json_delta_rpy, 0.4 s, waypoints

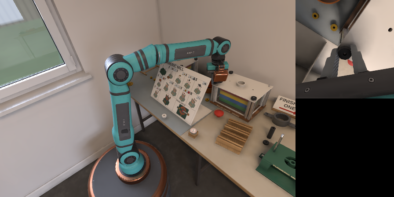R 692 -135 172, 0 0 -100, 78 -62 0, 25. Base. Camera -32 -697 754, 33 73 -60, 85 -51 -15

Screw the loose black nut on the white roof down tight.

{"arm": {"position": {"x": 0.4, "y": -1.3, "z": 1.0}, "rotation": {"roll": 0.1, "pitch": 0.0, "yaw": 45.3}, "grip": 0.36}, "base": {"forward": -0.1, "left": -0.2, "turn_left": 0.0}}
